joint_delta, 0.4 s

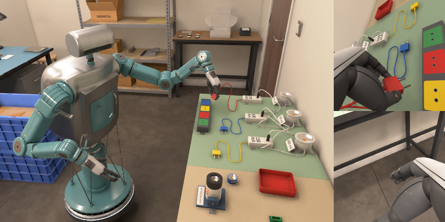R joints -23 19 21 144 47 -66 50, 357 -241 747, 15 72 -68, 87 -43 -26, 96, tips 15 -12 123, 21 106 124, 4 106 125. L joints 73 24 -2 72 39 -100 -36, 669 340 919, 4 8 -100, -81 59 1, 13, tips 15 -32 122, 14 -76 125, 6 -45 63. Torso joints 175. Base. Camera 1024 -959 1591, -39 77 -50, 90 43 -3

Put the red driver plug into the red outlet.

L444499465630517508421487t507456473i513559467m500500500 B500500500
